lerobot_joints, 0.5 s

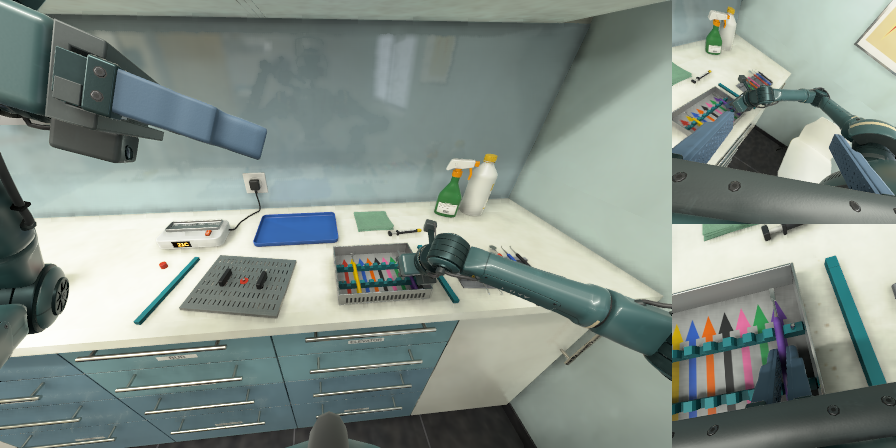R joints 59 49 -70 107 -139 70 56, 552 -211 23, 59 4 -81, 6 -100 0, 8. L joints 73 34 -14 126 -76 87 31, 326 73 418, 21 -89 -41, -90 -33 27, 110. Torso joints 421. Base. Head -1 34. Camera 118 -2 468, 83 -2 -55, -3 -100 0
{"right_j1.pos": 59.2, "right_j2.pos": 49.2, "right_j3.pos": -70.4, "right_j4.pos": 107.2, "right_j5.pos": -139.1, "right_j6.pos": 69.5, "right_j7.pos": 55.9, "right_grip.pos": 7, "left_j1.pos": 73.0, "left_j2.pos": 33.5, "left_j3.pos": -13.9, "left_j4.pos": 125.8, "left_j5.pos": -75.8, "left_j6.pos": 87.4, "left_j7.pos": 30.8, "left_grip.pos": 100, "t1.pos": 421.0, "forward.pos": 0.0, "left.pos": 0.0, "turn_left.pos": 0.0, "pan.pos": -1.5, "tilt.pos": 33.6}

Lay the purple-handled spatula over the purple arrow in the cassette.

{"right_j1.pos": 59.2, "right_j2.pos": 49.1, "right_j3.pos": -70.4, "right_j4.pos": 107.3, "right_j5.pos": -139.3, "right_j6.pos": 70.0, "right_j7.pos": 56.2, "right_grip.pos": 21, "left_j1.pos": 73.0, "left_j2.pos": 33.5, "left_j3.pos": -13.9, "left_j4.pos": 125.8, "left_j5.pos": -75.8, "left_j6.pos": 87.4, "left_j7.pos": 30.8, "left_grip.pos": 100, "t1.pos": 421.0, "forward.pos": -0.1, "left.pos": 0.1, "turn_left.pos": 0.0, "pan.pos": -1.3, "tilt.pos": 33.5}
